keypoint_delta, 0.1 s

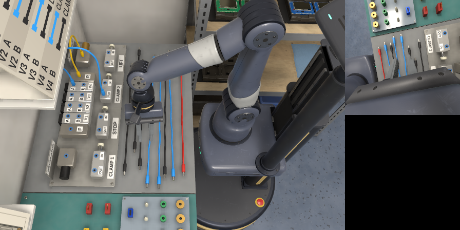R -49 923 422, 4 91 -41, -99 -1 -11, 23. Base. Camera 1073, 3 88 48, 100 -4 0

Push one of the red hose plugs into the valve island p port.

R523511497497471449497471455 B500500500
